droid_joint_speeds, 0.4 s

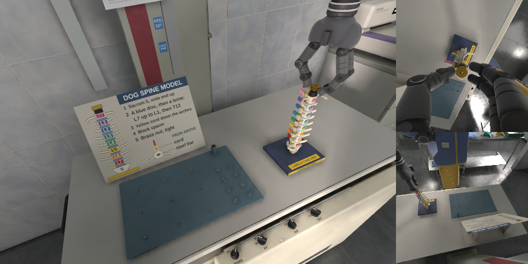R joints 149 49 -134 126 -74 31 -37, 587 -334 307, -1 0 -100, -97 -23 1, 28, tips 0 -26 176, 15 24 178, -15 24 178. Torso joints 653. Base. Camera 264 183 616, 69 -27 -67, -44 -89 -9

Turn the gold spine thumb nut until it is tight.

[0.05, -0.03, -0.08, 0.00, 0.07, 0.02, -1.82, 0.81, 0.000, 0.000, 0.000, 0.000, 0.000, 0.000, 0.000, 0.000, 0.000, 0.004, 0.000, 0.000, 0.000]
